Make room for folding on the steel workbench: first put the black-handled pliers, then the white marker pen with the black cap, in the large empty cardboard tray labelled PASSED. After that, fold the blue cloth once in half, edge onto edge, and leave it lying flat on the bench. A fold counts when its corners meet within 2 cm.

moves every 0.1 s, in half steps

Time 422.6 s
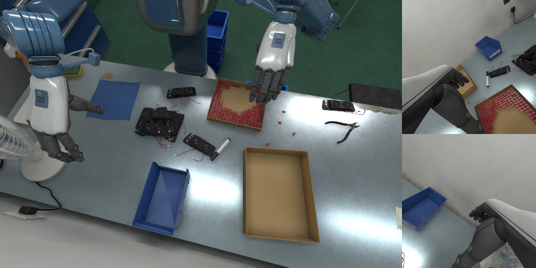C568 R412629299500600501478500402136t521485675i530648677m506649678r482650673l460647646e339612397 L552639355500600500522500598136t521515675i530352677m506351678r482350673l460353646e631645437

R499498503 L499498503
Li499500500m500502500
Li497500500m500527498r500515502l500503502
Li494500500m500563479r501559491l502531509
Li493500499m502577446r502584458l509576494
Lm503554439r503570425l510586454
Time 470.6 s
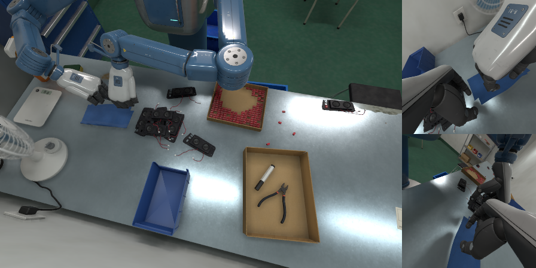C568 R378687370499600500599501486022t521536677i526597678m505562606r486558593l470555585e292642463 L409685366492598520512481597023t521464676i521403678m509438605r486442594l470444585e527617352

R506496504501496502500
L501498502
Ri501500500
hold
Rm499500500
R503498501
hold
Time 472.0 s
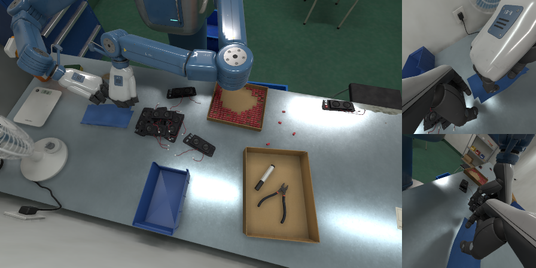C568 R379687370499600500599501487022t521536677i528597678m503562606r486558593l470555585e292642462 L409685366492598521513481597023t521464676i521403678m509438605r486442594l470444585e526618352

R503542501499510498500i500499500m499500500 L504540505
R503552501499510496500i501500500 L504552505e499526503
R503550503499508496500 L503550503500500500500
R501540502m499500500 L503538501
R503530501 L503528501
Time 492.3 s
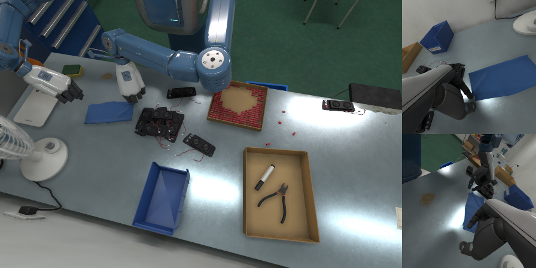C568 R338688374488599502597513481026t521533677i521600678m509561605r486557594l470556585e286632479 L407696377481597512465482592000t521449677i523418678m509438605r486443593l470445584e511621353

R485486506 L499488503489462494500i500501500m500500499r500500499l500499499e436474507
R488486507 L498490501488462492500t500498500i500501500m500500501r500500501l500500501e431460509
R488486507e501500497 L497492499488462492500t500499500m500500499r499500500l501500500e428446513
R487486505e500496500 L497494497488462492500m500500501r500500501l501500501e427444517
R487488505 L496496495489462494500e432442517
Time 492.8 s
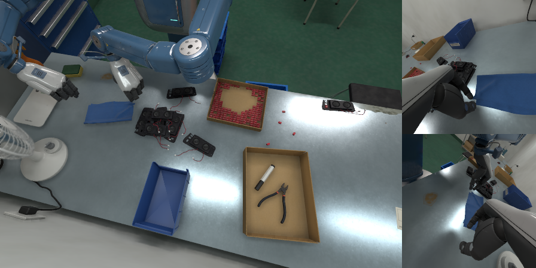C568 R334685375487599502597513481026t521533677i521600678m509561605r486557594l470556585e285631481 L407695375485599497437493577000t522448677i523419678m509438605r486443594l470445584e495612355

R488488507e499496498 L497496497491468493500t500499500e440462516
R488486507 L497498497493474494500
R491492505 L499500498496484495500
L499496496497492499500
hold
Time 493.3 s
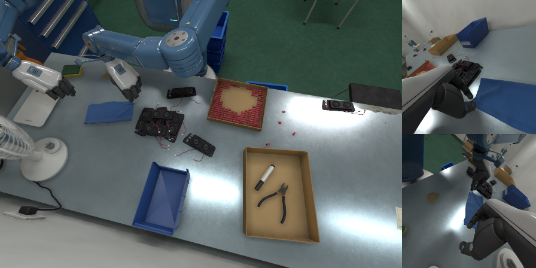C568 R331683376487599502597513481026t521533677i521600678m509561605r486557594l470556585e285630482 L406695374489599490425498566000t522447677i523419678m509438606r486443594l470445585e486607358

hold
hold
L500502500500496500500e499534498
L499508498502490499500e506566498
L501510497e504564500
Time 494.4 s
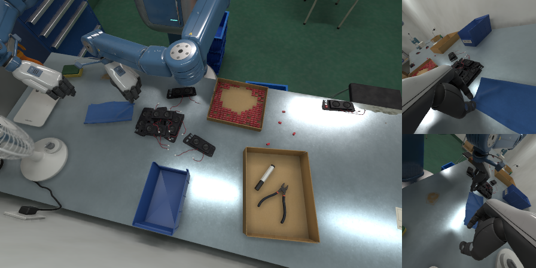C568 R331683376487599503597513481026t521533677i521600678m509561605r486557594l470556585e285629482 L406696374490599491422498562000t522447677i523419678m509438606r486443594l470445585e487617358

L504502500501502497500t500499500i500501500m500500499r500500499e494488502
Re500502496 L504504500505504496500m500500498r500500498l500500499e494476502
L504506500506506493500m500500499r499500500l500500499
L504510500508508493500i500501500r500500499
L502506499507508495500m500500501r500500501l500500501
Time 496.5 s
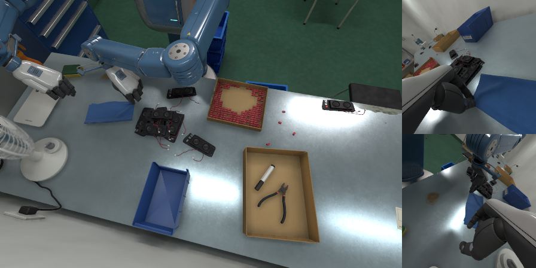C568 R332683376487599503597513481026t521533677i521600678m509561605r486557594l470556585e285629482 L407701374495600496420499560000t522442678i524425679m509438605r486443594l470445585e486618358

L505508502502500499500t500486495i502515495m500500496r500500496l501500496
Lt501481493i503520493m500500495
Lm500500495r500500496l501499496
Lm500500496r500500496l501499496
Lm500500496r500500496
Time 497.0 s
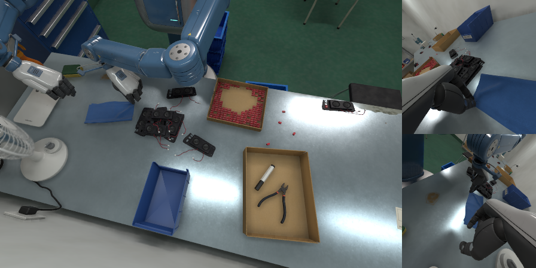C568 R332683376487599503597513481026t521533677i521600678m509561605r486557594l470556585e285629482 L407701374495600496420498560000t522443678i524428678m509438599r486443588l470444579e487618358

L503502503m500500496r500499496l500499497
L503492503m500500496r500499496l500499497
L503478503t501483494i503514495m500500498r500500498l500500498
L503464503t500497497i500499499m500500504r499501503l501501502e496476501
Re502506495 L503454503498506501500t500511499i498486500m500500509r499500506l501503505e497456499
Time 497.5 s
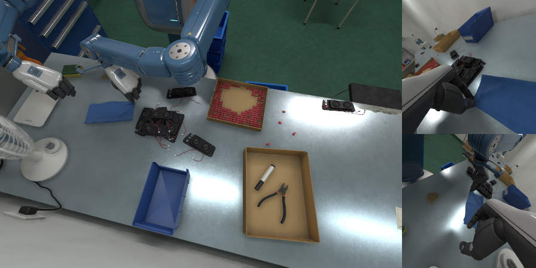C568 R331683376487599503597513481026t521533677i521600678m509561605r486557594l470556585e285629482 L408698374496600497420499560000t522442677i524426679m509438595r486443585l470443576e487616358

L507454506498516501500t499517500i496480501m500500509r500500505l500501508e500428500
Re502518493 L512462510498528501500t500515500i498484500m500500507r500500503e507412502
L512460510497534503500t500508500m500500503r500500503e512396504
L516466513497538503500r500500503e522418500
L518478514499538503500e527452498
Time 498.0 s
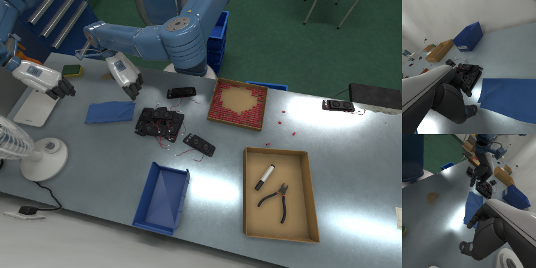C568 R331683376487599503597513481026t521533677i521600678m509561605r486557594l470556585e285630482 L409689376493600495436499577014t521459677i522409678m509438606r486444592l470444584e489595358

L516480513499534503500r500499502e530474495
L516482513499526503500
L511484511499518503500
L507490506
hold
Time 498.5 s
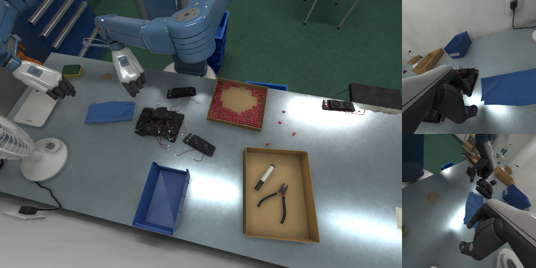C568 R332683376487599503597513481026t521533677i521600678m509561605r486557594l470556585e285630482 L412685379490599496453499588015t521459677i522408678m509438606r486443594l470444584e495590357

hold
hold
hold
R511504502 L497504503503504501500
R522512500 L491512504508510503500
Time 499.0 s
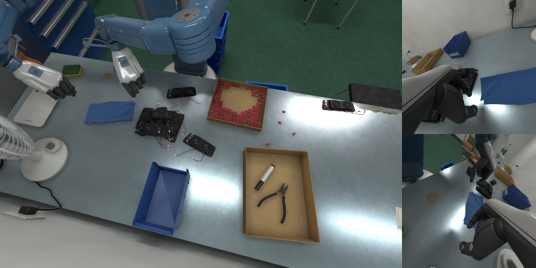C568 R332683376487599502597513481026t521533677i521600678m509561605r486557594l470556585e285630482 L412686379490599496454499589015t521459677i522408678m509438606r486443594l470444584e496591357

R527518498 L486518503512518504500
R531520497 L485518501515522507500
R533522498 L482520503518526508500
R538528498 L480522503518528508500
R542536497 L481532505513522506500
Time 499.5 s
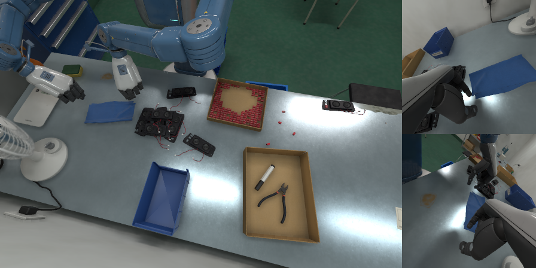C568 R340690375487599503597513481026t521533677i521600678m509561605r486557594l470556585e286633480 L406692380487598513474483595015t521459677i522408678m509438606r486443594l470444584e503596355

R544544496 L481540505508514505500e503528497
R533542498 L487540505e495526498
R517536500 L495530504
R506526500 L501520502
R504522500 L503518503
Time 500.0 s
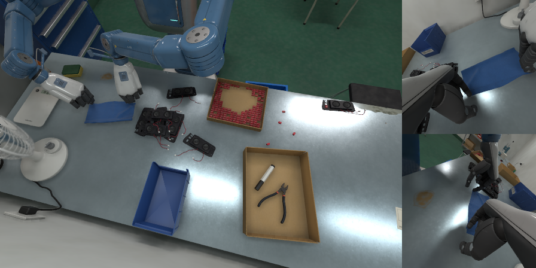C568 R346700375487599503597513481026t521534677i521600678m509561605r486557594l470556585e287637477 L404700381486598516478481596015t521459677i522408678m509438606r486443594l470444584e502601354

R503512501
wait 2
Li499497501
hold
R501502502
Li499496501
R501504502
L503504501
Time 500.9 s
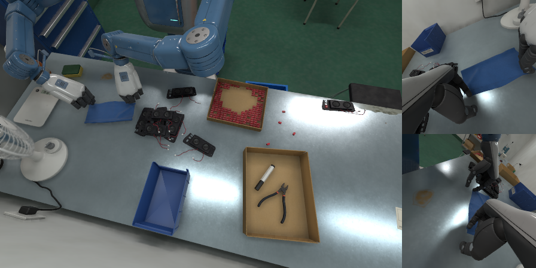C568 R346701375488599502597512481026t521533677i521599678m509561605r486557594l470556585e287638478 L404700381485598516478481596014t521459677i522410678m509438606r486443594l470444584e502602354

Li498495501
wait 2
R496502501 Li498494501
R493502503
R490502502i500501501 Li498493501
R490502502
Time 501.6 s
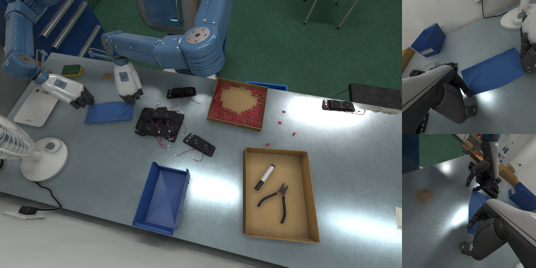C568 R345701374488599502597512481026t521533677i521601678m509561605r486557594l470556585e287637478 L404700381485598516478481596014t521459677i521409678m509438606r486443594l470444584e502602354

R490502502
R490502502 Li498493501
R492504501 Li498492501
Ri499497499
Li498492502
Ri500496499
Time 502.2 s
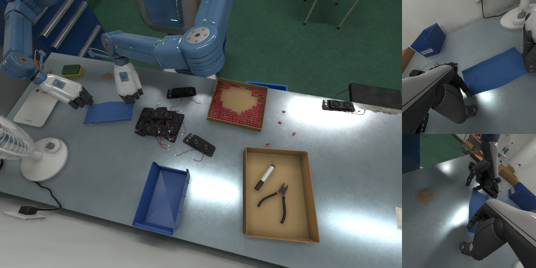C568 R343701374488599502597512481027t521533677i521601678m509561605r486557594l470556585e287637478 L403700381485598516478481596015t521459677i521409678m509438606r486443594l470444584e502602354

hold
R496502501 Li498492501
R492502501
hold
Ri500497500
R499496503 L505498502
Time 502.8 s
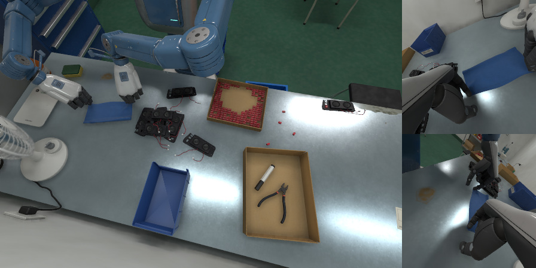C568 R342701374488599502597512481026t521533677i521600678m509561605r486557594l470556585e287637479 L403700381485598516478481596015t521459677i521408678m509438606r486443594l470444584e502602354

R499484503 L505488502
R499468503t500496500i500502500 L505470502t500504500i499489501
R501448502t500493500i500508500 L503452501t500507500i500489500
R497430508500506500500t500491500i500511500 L509430507498504501500t500510500i501494499e510454505
R490414519499516496500e490464525 L517414517493514498500t500511500i501496499
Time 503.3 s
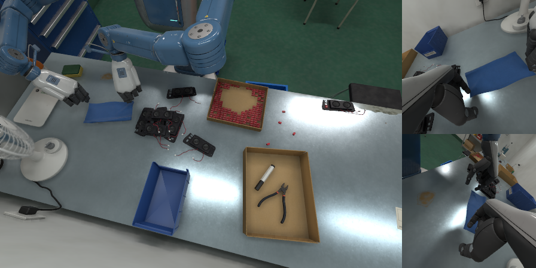C568 R341693375488599502597513480035t521527677i521605678m509561605r486557594l470556585e286635479 L404692381485598516479481596028t521466677i521394679m509438606r486443594l470444584e504597354

R480406531498526494500t500496500 L528406528487524499500t500511500i500496499
R473410540496532491500 L536412533482530498500i500496500
R473426540496532491500 L541428534484528498500
R474438533497526493500 L537442529488522496500
R483458523500516496500 L524460519493514498500
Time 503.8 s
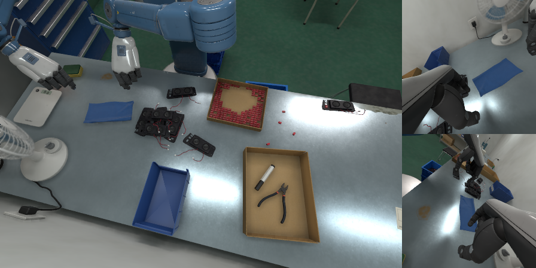C568 R335673383494600502590506457041t521523677i521609678m509561605r486557594l470556585e283622496 L412672388489599506499494600041t521476677i521390678m509438606r486443594l470444584e510580357

R492480512501506497500 L512480508
hold
R502500499
hold
L503498503
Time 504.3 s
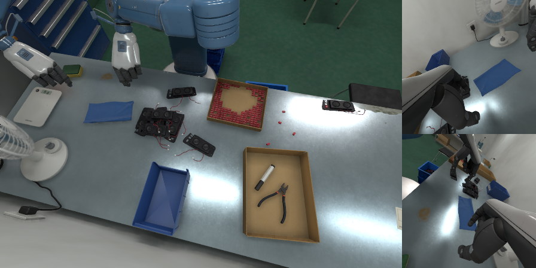C568 R334670384495600502589505454041t521523677i521609678m509561605r486557594l470556585e283620498 L413670388489599505502495600041t521477677i521390678m509438606r486443594l470444584e511579357

hold
hold
hold
hold
hold
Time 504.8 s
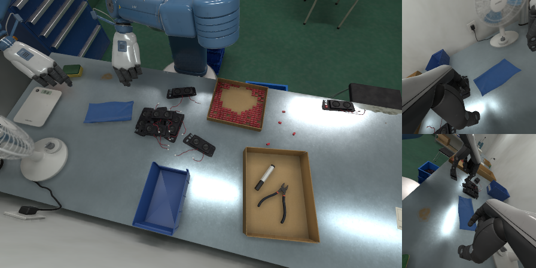C568 R334670384495600502589505454041t521523677i521609678m509561605r486557594l470556585e283621498 L413670389489599505502495600041t521477677i521390678m509438606r486443594l470444584e511579357

hold
hold
hold
hold
hold
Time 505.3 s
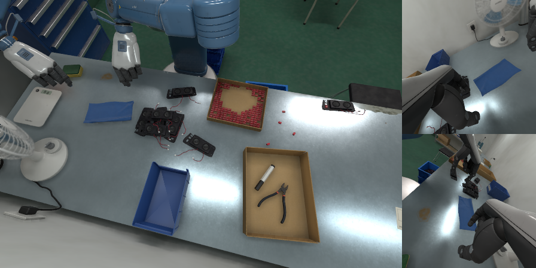C568 R334670384495600502589505454041t521523677i521609678m509561605r486557594l470556585e283621498 L413670389489599505502495600041t521477677i521390678m509438606r486443594l470444584e511579357

done
